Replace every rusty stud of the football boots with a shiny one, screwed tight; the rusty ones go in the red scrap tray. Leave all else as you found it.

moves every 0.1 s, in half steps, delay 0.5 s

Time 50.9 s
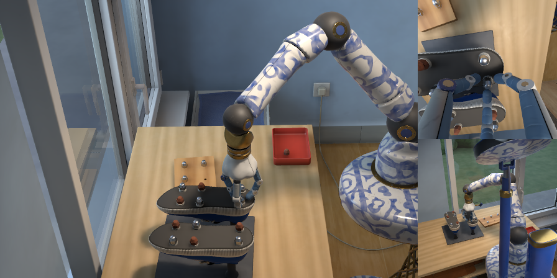C537 R504779550500600500581500441029t500477647i519511646m480511647e563684595

R501500502500500500500t500509495i489494494m512493493
Rt500508496i491495495m510494494
Rt500508496i490495495m511493494
R500498500m511494494
hold
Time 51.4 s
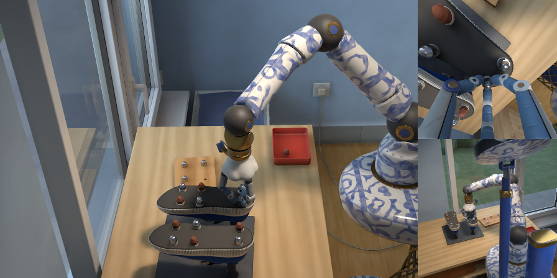C537 R504779550500600500600500503017t500484646i515508646m485508647e560688600

R500496500i491494495
hold
hold
R500496500500550500500e504494494
R500496500500600500500
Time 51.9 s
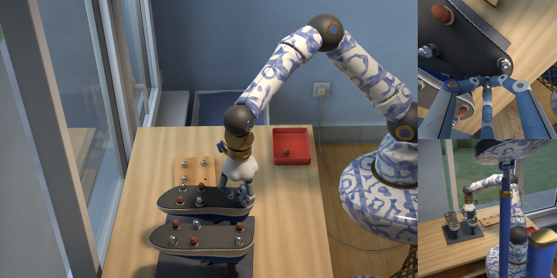C537 R504779550500600501600500503014t500485645i512507645m486507646e560688600

R500498500499620498500t500508496i490494494m512493493
R500496500500620500500t500510496i488493493m513492493
R500496500500620500500t500511495i486492492m515491492
R500498500500620500500t500511494i485491491m515491491
R500498500500622500500
R500496500500622500500
R500496500500620500500
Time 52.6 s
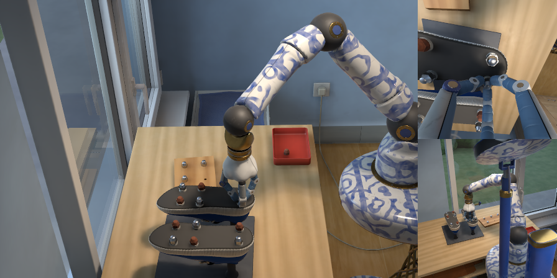C537 R504779550500600500579500439014t500485645i513507645m487508646e563684594

R500498500500620500500
R500498500500622500500
R500496500500620500500
R501496502500622500500
R501498502498620501500
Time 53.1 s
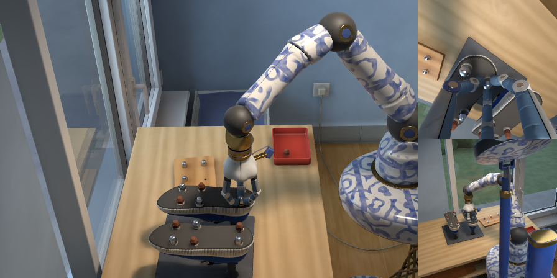C537 R504779550500600500490500400013t500486645i513507645m487507646e566681587

R501498502498620501500
R500496500500620500500e506498484
R500496500499622498500
R501498502500620500500
R500498500500620500500
